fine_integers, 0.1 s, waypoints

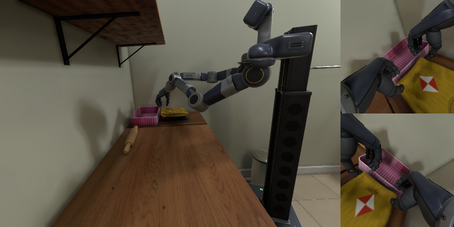R 705 -226 139, -1 11 -99, 87 48 4, 33, tips 15 23 124, 21 71 126, 4 71 126, -12 72 121, -28 73 109. L 662 -113 139, 4 -24 -97, -100 2 -4, 33, tips 15 -23 124, 21 -71 125, 4 -71 125, -12 -72 121, -28 -73 109. Base. Camera 194 991 394, 34 -90 -27, -94 -34 -5
70540,-22638,13896,-15575,-26448,-1392,3298,1523,2272,12429,2095,7077,12561,383,7064,12554,-1229,7150,12124,-2798,7347,10934,66160,-11298,13921,20882,-21363,2998,3305,1520,-2290,12436,2100,-7106,12543,391,-7086,12546,-1232,-7154,12143,-2779,-7343,10928,0,0,0

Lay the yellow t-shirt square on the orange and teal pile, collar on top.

69439,-22157,15604,-15514,-26398,-1094,7128,1523,-20,12430,2095,9334,12563,383,8970,12607,-1229,9193,12176,-2792,9250,10788,65030,-10428,15624,20725,-21208,2899,7189,1522,9,12437,2100,-9362,12546,391,-9091,12598,-1233,-9208,12195,-2781,-9345,10781,30,-58,1
